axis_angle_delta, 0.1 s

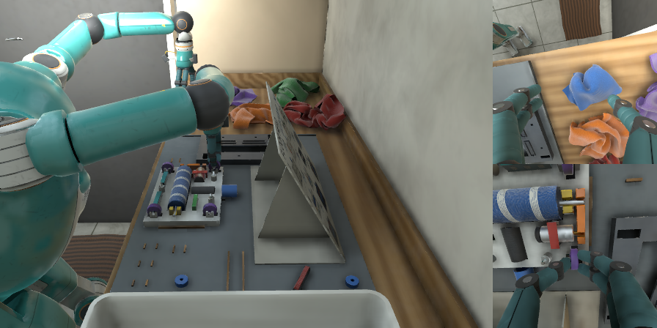R 484 76 62, 1 -3 -100, 31 95 -3, 7, tips 0 -13 145, 12 12 146, -12 11 147. L 500 479 134, 0 0 -100, 52 86 0, 99, tips 0 59 146, 12 -58 146, -12 -58 147. Base. Camera 244 -899 606, 29 83 -49, 94 -33 0

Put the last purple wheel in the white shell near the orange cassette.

right position: 0.0 0.0 -0.4; gripper: 0.0; thumb: 0.0 0.8 -0.3; index: 0.0 -0.7 -0.3; middle: 0.0 -0.7 -0.3
left gripper: 10.0; thumb: 0.0 0.0 0.0; index: 0.0 0.0 0.1; middle: 0.0 0.0 0.0
base: 0.0 0.0 0.0
